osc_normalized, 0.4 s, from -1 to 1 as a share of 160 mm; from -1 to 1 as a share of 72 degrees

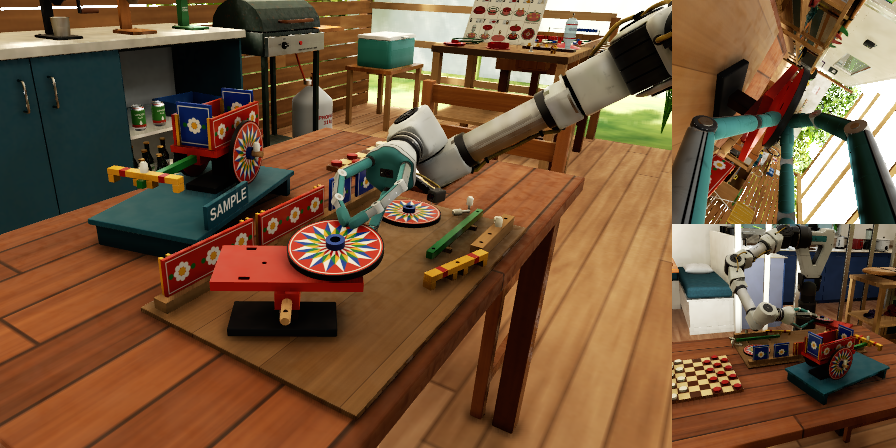R 470 -166 118, -25 95 -20, -5 19 98, 3, tips 0 -9 199, 5 6 198, -3 6 198. Base. Camera 80 358 410, 57 -72 -41, -78 -63 2

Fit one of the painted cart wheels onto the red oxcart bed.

[-0.131, 0.387, 0.267, -0.293, -0.175, 0.053, 0.88, 0.000, 0.000, 0.000, 0.000, 0.000, 0.000, 0.000, 0.000, 0.000, 0.000, 0.000, 0.000]
